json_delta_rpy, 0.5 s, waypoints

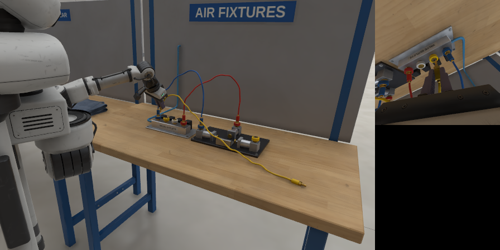R 734 404 142, 49 30 -82, -27 95 19, 14. Camera 156 -655 490, 54 77 -35, 83 -56 2

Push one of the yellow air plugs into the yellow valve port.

{"arm": {"position": {"x": 27.6, "y": 7.7, "z": -4.6}, "rotation": {"roll": -6.2, "pitch": -14.3, "yaw": 11.8}, "grip": 0.00}}
